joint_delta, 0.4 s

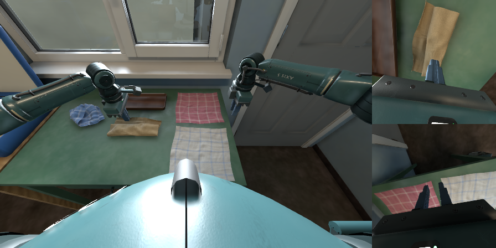R joints 86 38 -94 81 -92 83 -47, 536 -214 852, 0 1 -100, -100 0 0, 24. L joints 70 51 -74 98 73 -88 -44, 494 257 848, 10 0 -100, -100 -1 -10, 0. Torso joints 343. Base. Head 0 50. Camera 107 0 1266, 65 0 -76, 0 -100 0

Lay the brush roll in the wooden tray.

L500500500499501500499500 B500514500
